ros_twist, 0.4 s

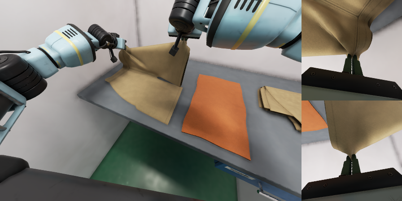R 731 -66 1088, 84 -17 -52, 19 98 -1, 4. L 850 271 988, 86 -11 -50, 13 99 0, 4. Base. Head 8 48. Camera 217 11 1230, 66 9 -74, 14 -99 0

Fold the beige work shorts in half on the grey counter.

right_twist: {linear: {x: -0.088, y: 0.026, z: -0.042}, angular: {x: 0.00, y: -0.01, z: -0.02}}
right_gripper: {position: 0.000}
left_twist: {linear: {x: -0.041, y: 0.013, z: -0.022}, angular: {x: 0.00, y: 0.00, z: -0.02}}
left_gripper: {position: 0.000}
cmd_vel: {linear: {x: 0.000, y: 0.000}, angular: {z: 0.000}}
head: {pan: 0.00, tilt: 0.00}
